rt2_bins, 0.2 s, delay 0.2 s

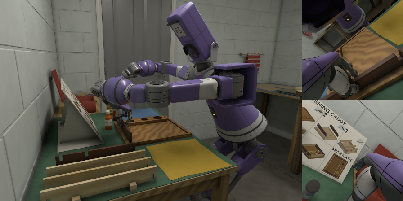R 580 -319 156, 31 0 -95, 95 9 31, 96, tips 15 -12 123, 24 105 124, 6 106 125, -10 40 66. L 515 -19 56, 1 -10 -99, 97 26 -2, 7, tips 15 -33 125, 28 -54 125, 5 -56 125, -9 -33 66. Base. Camera 559 883 395, -19 -95 -23, -98 20 1

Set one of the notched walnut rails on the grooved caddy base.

0 128 128 128 128 128 128 0 128 128 128 128 128 128 128 128 128 128 128 128 134 142 141 129 129 149 182 128 133 128 127 120 128 128 121 128 127 124 129 128 128 128
